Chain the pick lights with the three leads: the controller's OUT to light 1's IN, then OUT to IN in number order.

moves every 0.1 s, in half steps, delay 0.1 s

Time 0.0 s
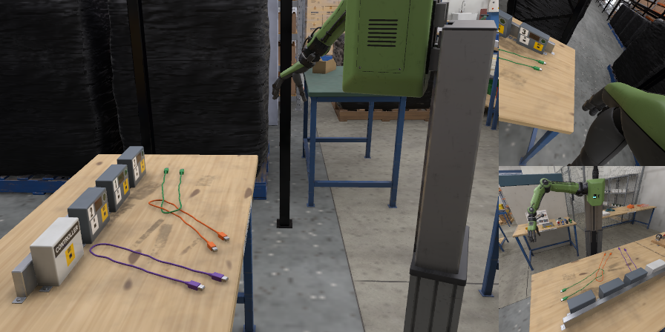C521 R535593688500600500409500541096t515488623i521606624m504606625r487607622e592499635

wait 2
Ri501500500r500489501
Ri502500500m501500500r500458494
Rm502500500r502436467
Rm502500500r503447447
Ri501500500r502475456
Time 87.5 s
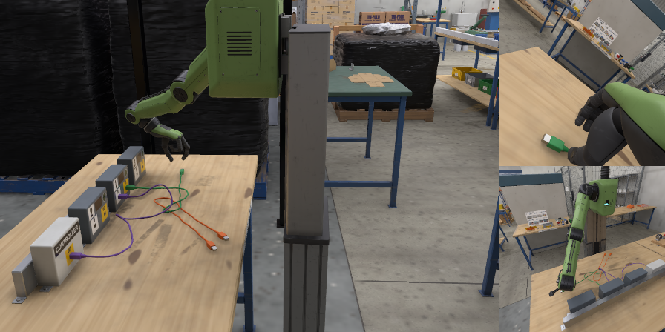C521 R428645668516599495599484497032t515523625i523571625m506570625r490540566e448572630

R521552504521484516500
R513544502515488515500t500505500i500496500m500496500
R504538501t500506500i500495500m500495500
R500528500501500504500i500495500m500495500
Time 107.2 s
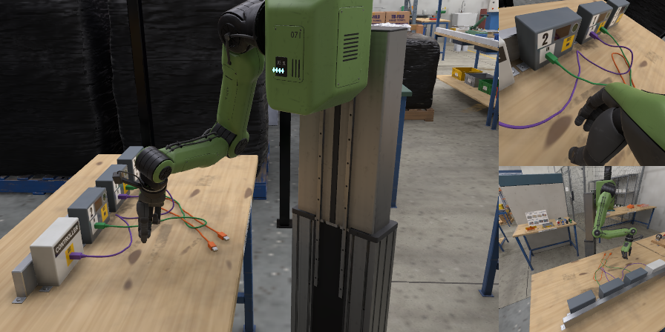C521 R430646521489596475484523596032t515524624i524571626m506571625r490540566e484596565

B500501441
B501501450
R500500497 B501501458
B501501467
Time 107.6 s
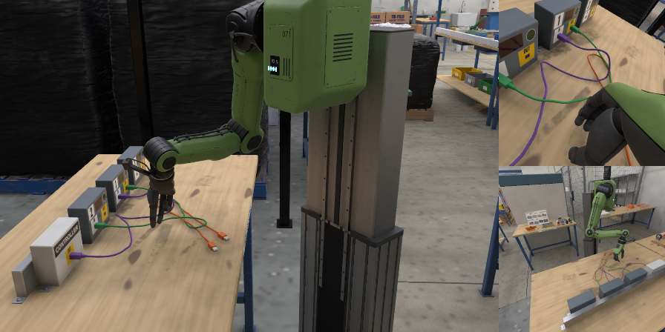C521 R433646542485596477502523597032t515524624i524571626m506571625r490540566e496596576

B501501477
B501501488
R498498499500498500500
hold
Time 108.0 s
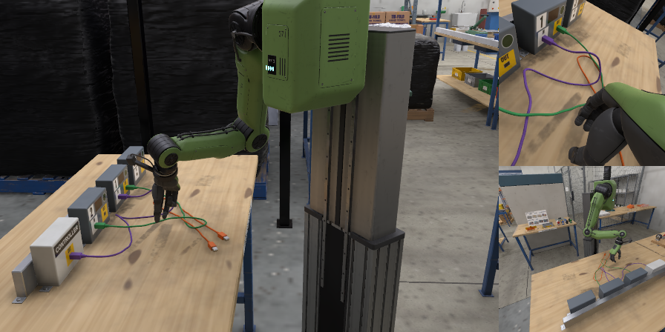C521 R434646546484596478506524597032t515524624i524571626m506571625r490540566e498596578

hold
hold
hold
R504500498499476497500 B500500500
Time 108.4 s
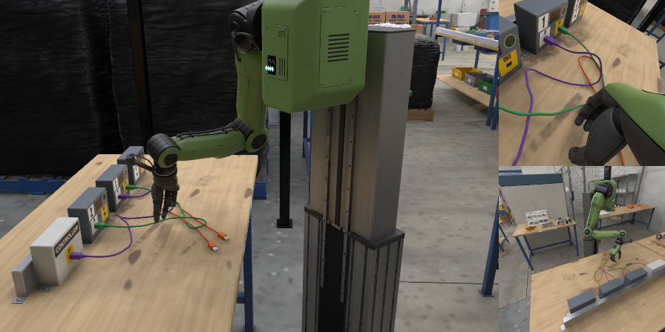C521 R434645546484596478505523597032t515524624i524571626m506571625r490540566e498596578

R507500495498450496500
R511500493498440496500
R512500491499440497500
R512500491500440500500
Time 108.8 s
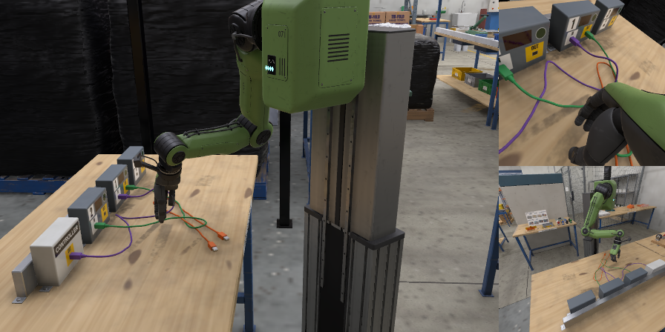C521 R436645545497596473467525591032t515524624i524571626m506571625r490540566e502593583

R515500490500442500500
R517500487502442501500
R519500488501442503500
R523500488500440504500
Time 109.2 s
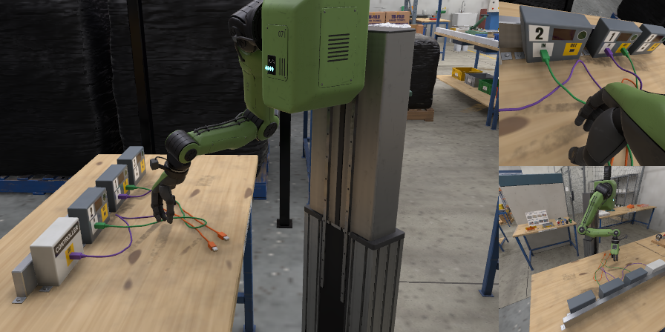C521 R440645542508596475431524569032t515524624i524571626m506571625r490540566e507589590

R528500486502440505500
R531500485502442505500
R534502485501442507500
R538502485501442507500
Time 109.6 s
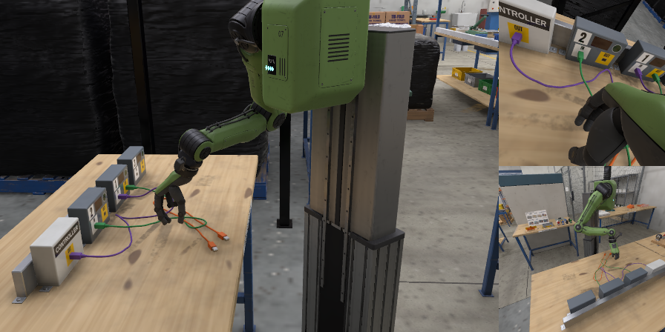C521 R447646540514597481407520532032t515524624i524571626m506571625r490540566e514584596

R543502485501442510500
R547502485501442510500
R549502486502442513500
R551500487503444515500
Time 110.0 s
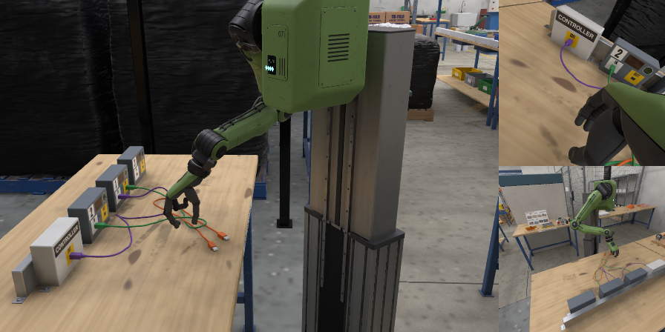C521 R455646537514598488401513495032t515524624i524571626m506571625r490540566e520579599

R554498489502444517500
R556494490503444520500
R554490494504448521500
R536492497501468514500
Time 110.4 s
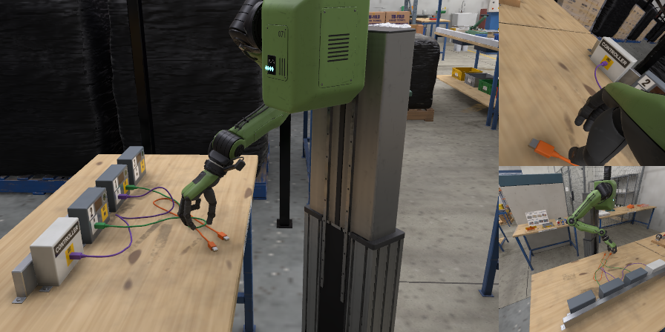C521 R467645535502600495413499451032t515524624i524571626m506571625r490540566e532571602

hold
hold
hold
hold
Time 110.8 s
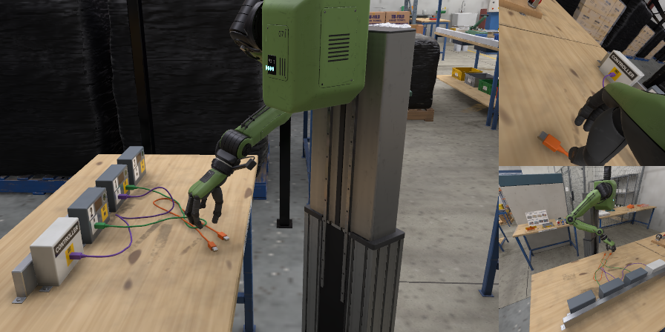C521 R468645535500600494415497447032t515524624i524571626m506571625r490540566e533569603

hold
R511524485498508499500
R516546472495514497500
R516552472495514497500
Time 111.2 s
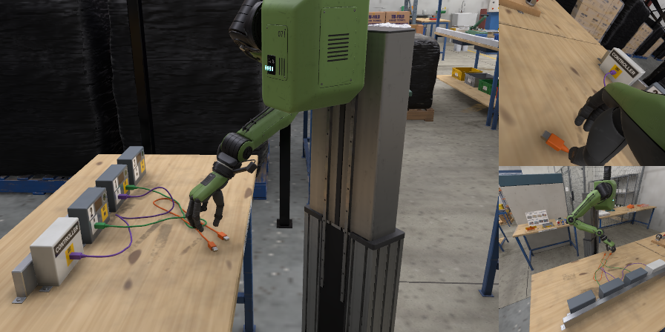C521 R470648533500600493413497451032t515524624i524571626m506571625r490540566e536571600

R510546483497508498500t500504500i500495500m500496500
R504536493498504499500i500494500m500495500
R500526500t500504500i500494500
R499514502t500504500i500494500m500495500
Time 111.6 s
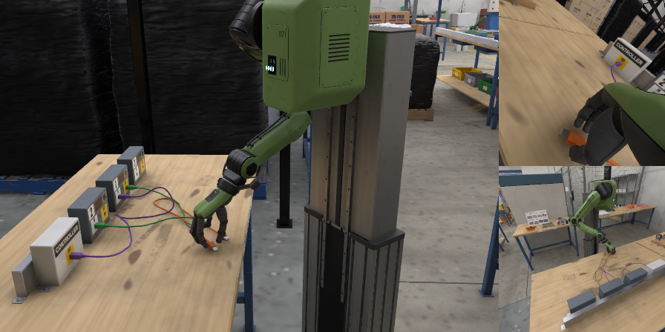C521 R471657530501600491410497456024t515527624i524566626m506567625r490540566e543577589

Rt500504500i500494500m500495500
R501500498500500500500t500504500i500494500m500495500
Rt500504500i500494500m500495500
Rt500504500i500494500m500495500
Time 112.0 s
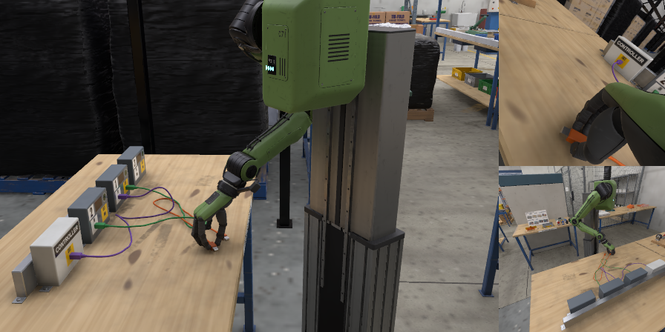C521 R472658530501600491410497456014t515531624i524559626m506561625r490540566e543578588

Rt500499500i500499499m500495500
Rt501506498i499495498m500498499
Rt502518494i498491496m500494496r500500498
Rt503528489i497487495m499490494r500500497
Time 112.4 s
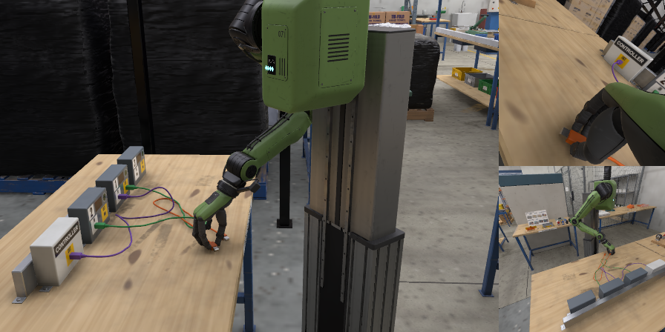C521 R471658530501600491410497456012t515530624i524558625m506559626r490540566e543578588

Rt503529489i497486495m499489494
Ri497485494m499488494r500500497
Rt504527489r500500497
R500496500
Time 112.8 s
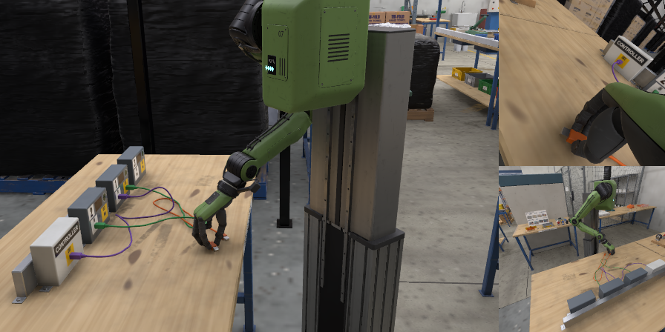C521 R471658530501600491410497456010t514533624i525557626m506559625r490540561e543578588

R499480502r500500497
R494460503
R469448515501506494500
R440446528504514489500r500501498
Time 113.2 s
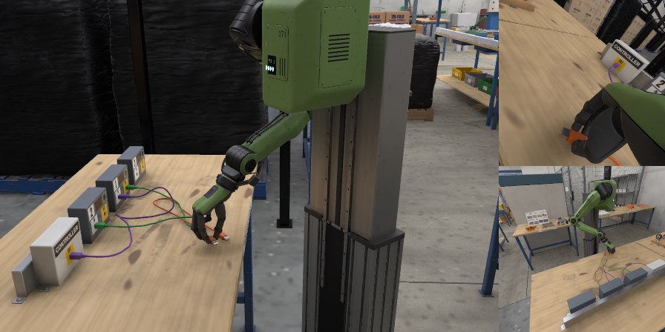C521 R469651531503600491410498457010t514533624i525557626m507559625r490540559e538576594

R425464540506530485500
R423488544510546483500
R428496542511554485500r500501499
R437496538509556489500
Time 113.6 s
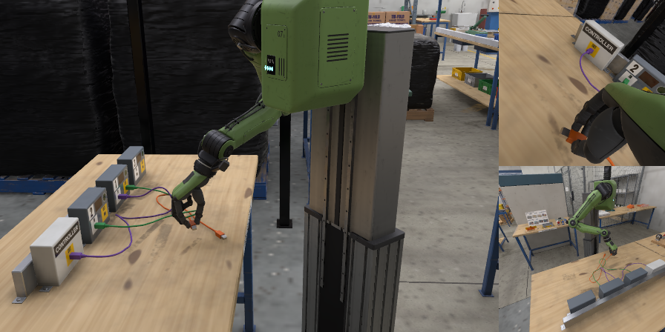C521 R456646539511599494402510481010t514533624i525557626m507559625r490541557e523575602

R444498537509558492500
R446500538508558493500
R448500539509558496500
R451498539508556498500
